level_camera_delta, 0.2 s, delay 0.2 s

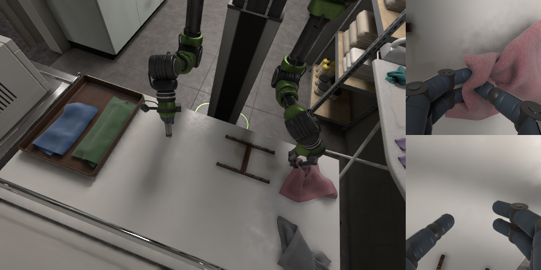R -68 650 386, 1 100 -5, -11 5 99, 44, tips 0 -31 145, 12 30 147, -12 30 147. L 450 712 283, 12 99 -11, 95 -15 -29, 1, tips 0 9 142, 12 -10 145, -12 -9 145. Base. Camera 1628, 8 87 48, 100 -9 0

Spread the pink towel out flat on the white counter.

R499500500t500500500i500500500m500500500 L491500503500500500499t500492496i500508497m500506498 B500507500
